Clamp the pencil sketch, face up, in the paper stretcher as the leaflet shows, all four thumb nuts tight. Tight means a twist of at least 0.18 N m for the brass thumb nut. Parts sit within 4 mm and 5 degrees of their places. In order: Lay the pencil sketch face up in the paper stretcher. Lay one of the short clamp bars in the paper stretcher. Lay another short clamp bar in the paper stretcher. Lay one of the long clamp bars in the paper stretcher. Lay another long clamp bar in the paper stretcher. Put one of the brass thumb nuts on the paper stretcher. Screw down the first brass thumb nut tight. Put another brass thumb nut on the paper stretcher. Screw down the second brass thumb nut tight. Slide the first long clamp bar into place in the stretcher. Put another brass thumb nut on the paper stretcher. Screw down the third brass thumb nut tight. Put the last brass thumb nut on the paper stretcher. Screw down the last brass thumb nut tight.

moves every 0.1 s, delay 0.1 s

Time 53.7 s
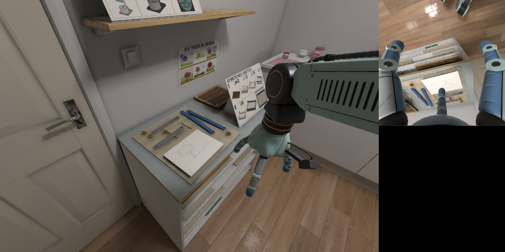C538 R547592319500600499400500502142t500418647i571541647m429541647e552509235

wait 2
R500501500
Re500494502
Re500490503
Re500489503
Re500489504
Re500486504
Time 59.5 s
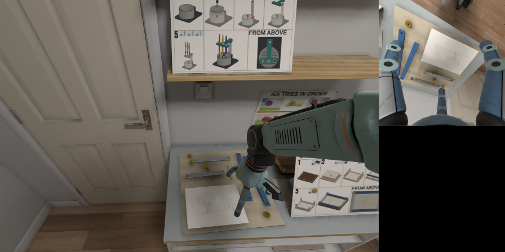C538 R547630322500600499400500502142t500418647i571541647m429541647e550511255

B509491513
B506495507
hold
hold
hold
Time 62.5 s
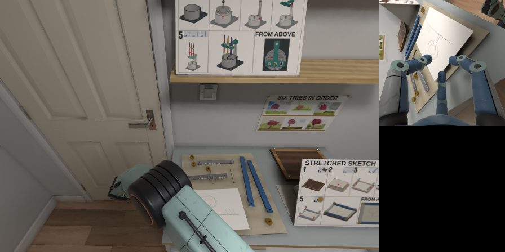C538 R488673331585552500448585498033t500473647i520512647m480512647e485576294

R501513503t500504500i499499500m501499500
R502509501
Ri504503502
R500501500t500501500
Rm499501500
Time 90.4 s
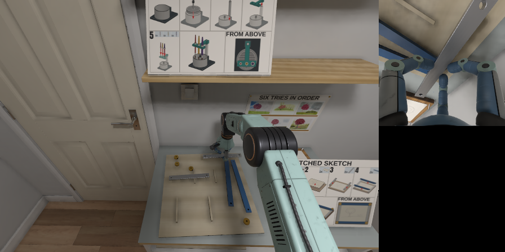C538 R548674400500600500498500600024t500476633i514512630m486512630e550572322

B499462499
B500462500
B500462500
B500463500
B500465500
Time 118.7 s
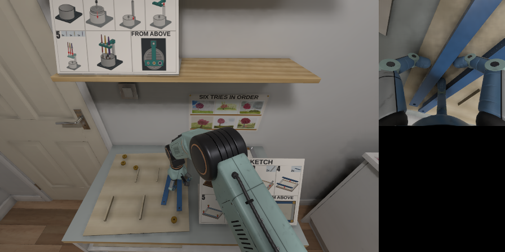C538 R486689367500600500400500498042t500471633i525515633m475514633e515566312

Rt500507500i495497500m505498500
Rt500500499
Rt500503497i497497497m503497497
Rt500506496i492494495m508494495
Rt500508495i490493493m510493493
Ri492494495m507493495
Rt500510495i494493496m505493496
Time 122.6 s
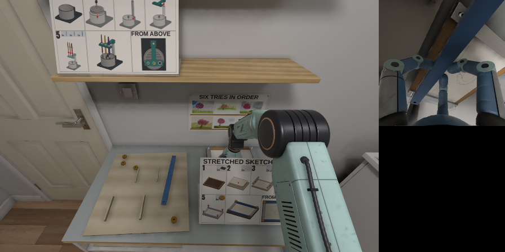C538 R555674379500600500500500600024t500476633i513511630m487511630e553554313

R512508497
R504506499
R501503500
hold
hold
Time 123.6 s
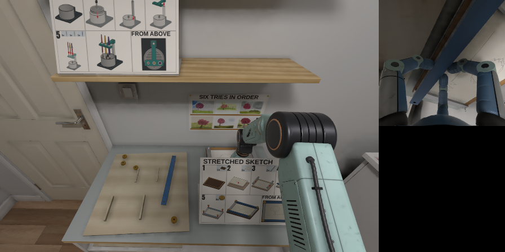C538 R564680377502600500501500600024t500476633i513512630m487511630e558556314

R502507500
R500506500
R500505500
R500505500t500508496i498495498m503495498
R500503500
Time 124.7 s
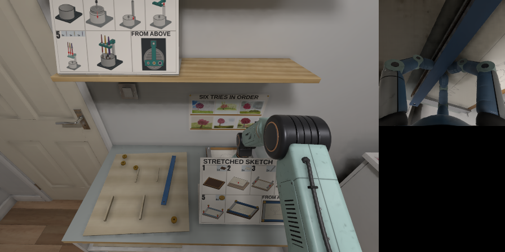C538 R565685377503600500501500600023t500476633i513512630m487512630e558560316

R500502500t500506497i499496499m500496499
Ri500496499
R500500500
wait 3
R500500497499500500500
R500500494498500500500
R500500490497500500500
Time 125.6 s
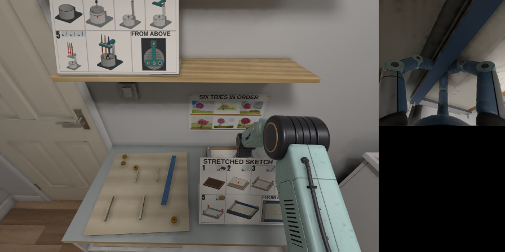C538 R565686376503600500501500600024t500476633i513512630m487512630e558560316

R500500485496500500500
R499500483496500500500t500504498m500493498
R499500483496500500500m500493498
R500500485
R500501488498500500500i499492498m501493498
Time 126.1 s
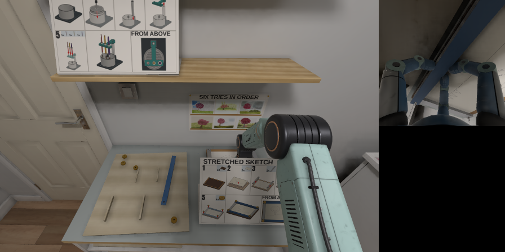C538 R564686371503600495501505600025t500478632i513514631m487514631e558559315

R500501489
R500500490498499500500
R500500491
R500501492499500500500
hold
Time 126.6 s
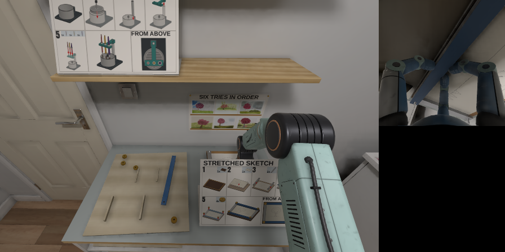C538 R564685367503600493500507600024t500478632i513514631m487514631e558557314

hold
hold
R500500494
R500500491
R500501488
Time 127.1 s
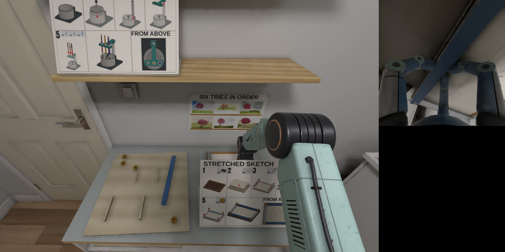C538 R564685367503600492500508600024t500478632i513514631m487514631e558557314

R500501486t500502499i500493498
R500501484
R500501484
R500501486i500492498
R499501489i498496498m502496498
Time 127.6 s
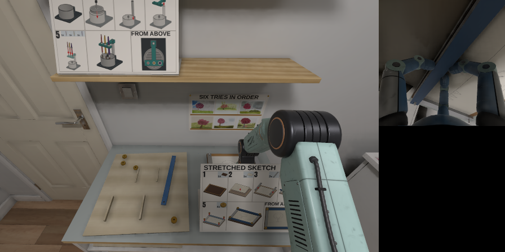C538 R564685362503600493500507600025t500478632i513514630m487514631e558554313

R499501492t500501499i500498499m501498499
R500501494t500499500i501500500m499500500
Rt500496500i503501500m497501500
Rt500494500i505501500m495501500
Rt500495500i508501501m491501501
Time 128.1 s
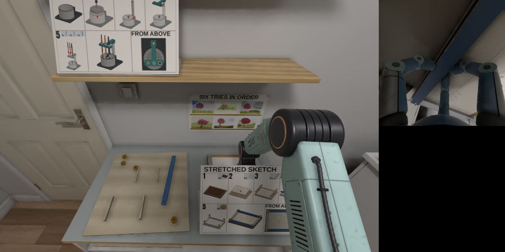C538 R564685360503600492500508600028t500477632i514517630m486516630e558553312

Ri510499502m490499502
Ri510497502m490498502
Ri509496502m493498501
Ri506496502m494496501
Ri505494501m496495500
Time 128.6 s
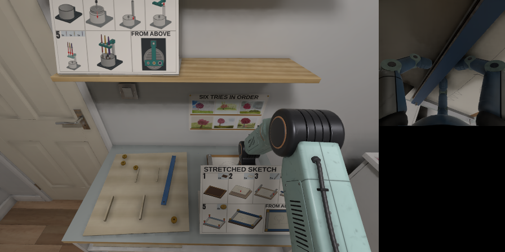C538 R564686360503600492500508600044t500471632i525518632m475517632e558553312

Ri503494501m497495501
Ri502493500m499495500
Rm500495500
Ri501493500m501495500
Ri500493499m502495499
Rm503495499
Ri499493499
Ri498493499m504495499
Rm504495498
Ri497492498m505495498
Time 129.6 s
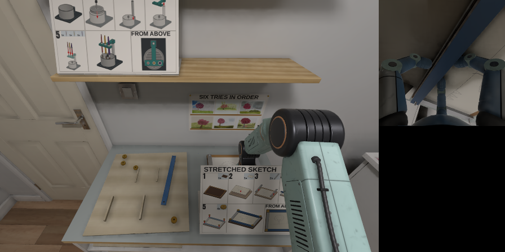C538 R564685360503600493500507600043t500471632i527515634m474515634e558553312

hold
Rm505495497
Ri496492497
Rm505495497
Ri496492497
hold
Ri496493497
R500500496m502496498
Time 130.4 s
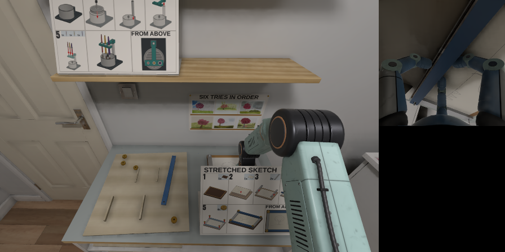C538 R564686360503600492500508600040t500471632i526513633m477513632e558553312

R500498496
R500494496501500501500t500498500i498495497m499498498
R500488497502500501500i498496497m498499499
R500482497503500501500i499497497m497500499
R497480499504501501500i500500499m497501501
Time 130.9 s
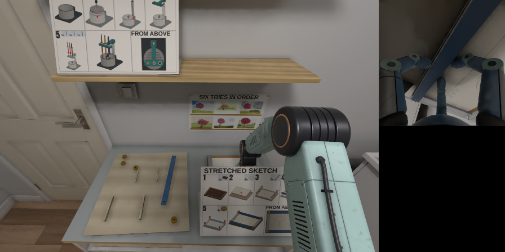C538 R564682359502600494500506600039t500470632i524510631m476512631e558551311

R492480502504503501500i501503501m498503502
R483484506503506501500i502505502
R474489511502510501500m499502501
R464495515501514501500i502503501
R456498517500517500500
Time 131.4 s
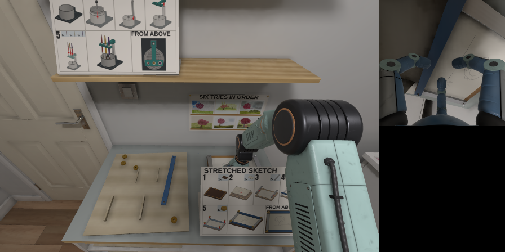C538 R555674363500600500513500599044t500470632i525514632m474514633e554544306

R452500518500519500500
R451500518500521501500
R452500518500521501500
R452500517500521501500
R452500517501523501500
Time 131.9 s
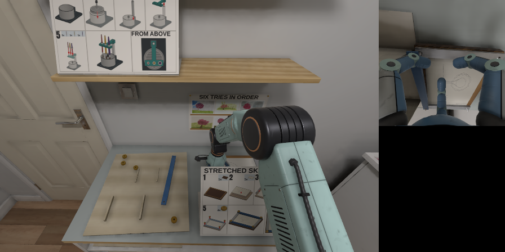C538 R529673373500600499548500588045t500469632i526515632m473515633e541550310

R453500516501524500500
R454500516500524500500
R454501516500525501500
R453501516501528501500
R454500515501530501500
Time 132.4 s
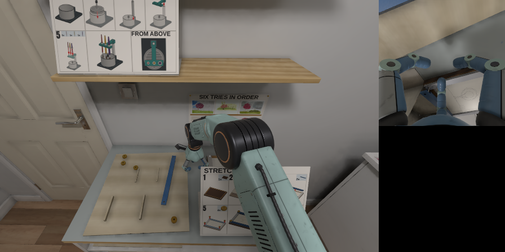C538 R504674382500600499582500557045t500469632i526515632m473515633e528561314

R455500513501531501500
R457501512500532501500
R463503510500530500500
R470506507501526500500
R481510505501518501500
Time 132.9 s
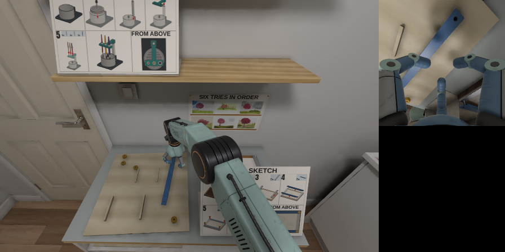C538 R481674389500600499600500503045t500469632i526515632m473515633e516577316

R490513503500510501500
R496514502500505500500
R498513501
R500510500
R500505500
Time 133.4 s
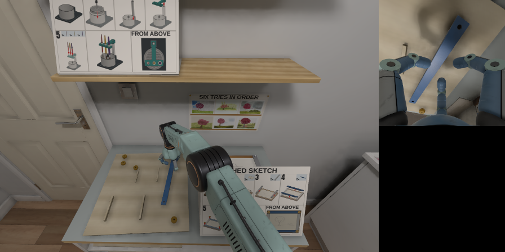C538 R477681390500600499599500488045t500469632i526515632m473515633e513588317

R501503500
hold
R500500500
hold
R500500499
R499501492
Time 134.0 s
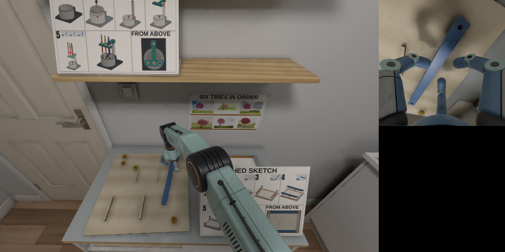C538 R477682390500600500599500489045t500469632i526515632m473515633e513588317

R498501484
R496501474
R496503466
R497507470
R498511481500500500500
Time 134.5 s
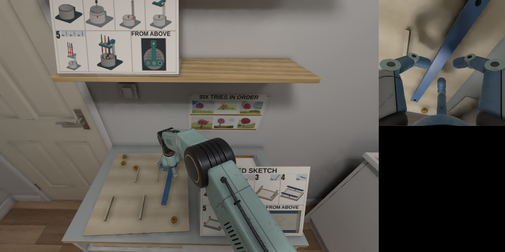C538 R476683379500600500599500489045t500469632i526515632m473515633e512576314

R499513492
R500512498
R500509500
R500505500
hold
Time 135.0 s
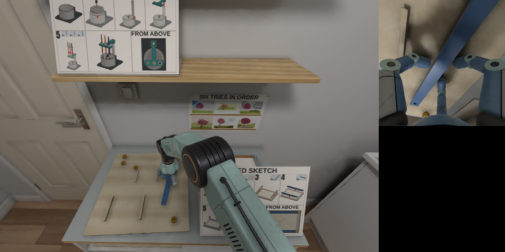C538 R475689374500600500599500489045t500469632i526515632m473515633e510575313

hold
Rt500510500i491495500m509495500
Rt500500501i498499499m503499499
Rt500503498i493496497m507496497
Rt500499500i496497500m505497500
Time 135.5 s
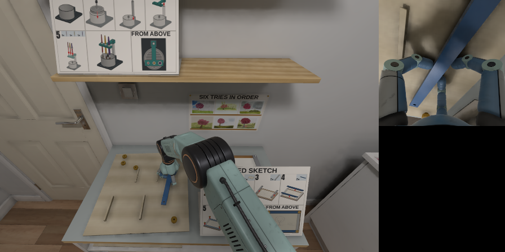C538 R475689374500600500599500489035t500474633i522513633m478513633e510576313

Rt500499500i497498501m503498501
Rt500499501i498498502m502498501
Rt500503499i499499499m502499498
Rt500508497i493496495m507496495
Rt500510496i490494493m510494493
Rm508494495
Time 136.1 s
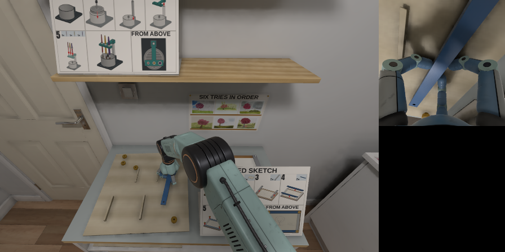C538 R475689374500600500599500489028t500474632i518511631m483511631e510576313

R500500500t500510496i494494497m506493497
Ri497494498m504493498
Rm503493498
Ri498493498
Rt500509495i499494498m501493498
R500499500t500507496i501495499m499494499
R500495500i503495500m498495500
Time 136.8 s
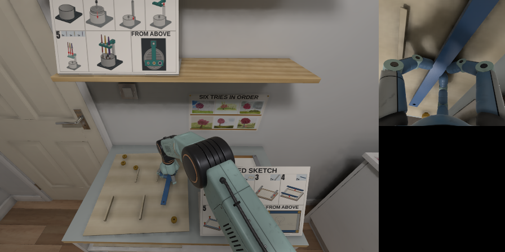C538 R475689374500600500599500489022t500475633i512510630m488510630e510576313

R500487500t500506497i504496501m497495500
R500478500t500505498i500497499m500497499
R502473501500498501500
R506472503500496500500i500497499m500497499
R515477507500491500500t500505498
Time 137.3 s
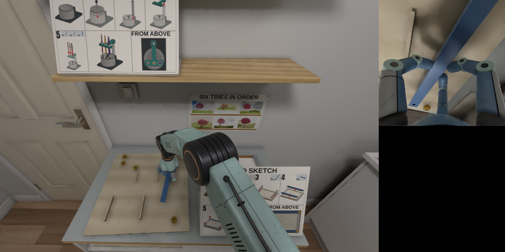C538 R476681374500600500599500490024t500474633i514511631m487511631e512570311

R526484513500483500500i501498499
R536490518500477500500
R543496521500473499500
R546499522500471499500i500497499
R546500522500470500500t500506497i499497499m501497498
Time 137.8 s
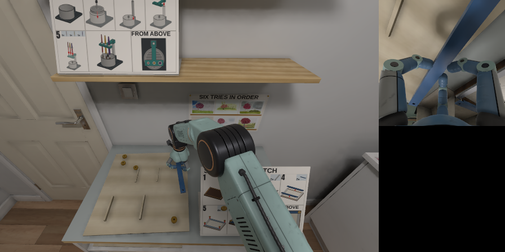C538 R491673382500600500597500524024t500474633i514511631m487511631e521565313

R547499523500469500500i499496499
R547500523500469499500m501496498
R547500523500470499500
R546499523500470499500
R547499522500469499500
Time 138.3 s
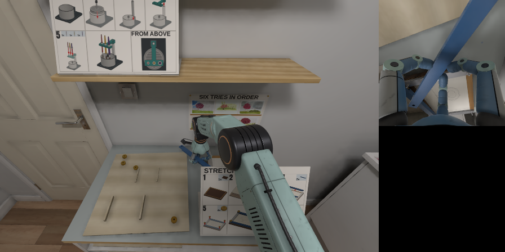C538 R519674395500600500565500576024t500475633i514511631m487511631e536572320

R547499522500469500500
R546500522500471500500
R543502521500472499500
R536503517500476499500
R525505512500483500500
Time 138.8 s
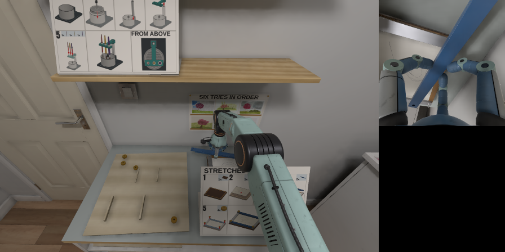C538 R541674406500600499520501598024t500475633i514511631m487511631e547582324

R515506507501490500500
R506505503
R501502501500499499500
hold
R500501500500500500500
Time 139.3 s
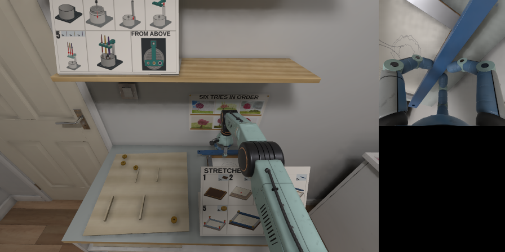C538 R549676409500600500502500600024t500475633i514511631m487511631e550590326

hold
R500499500
R503499500
R508500500
R516502500500500501500
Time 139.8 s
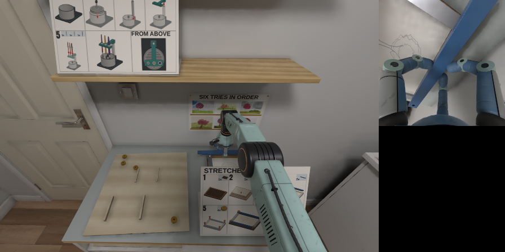C538 R550677409500600500502500600024t500475633i514511631m487511631e551590326

R522503500500500502500
R526503499t500506496i500497499m500496499
R525503500500500501500
R521504500500500501500
R512506500
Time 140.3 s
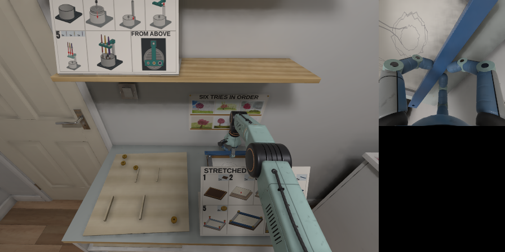C538 R562679409498600500502500600024t500475633i514511631m487511631e558593326

R506507500t500507497i499496499m501496499
R502507500t500507496m501495498
R500506500
R499506500
R499505500
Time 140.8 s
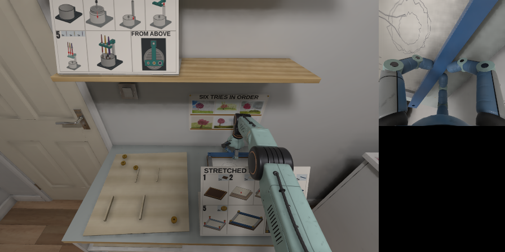C538 R565682409497600500502500600024t500475632i514511631m487511631e559596326

R500503500
R500501500t500506497i500496499m500496499
hold
R500500500
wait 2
R500501500
hold
R500502500
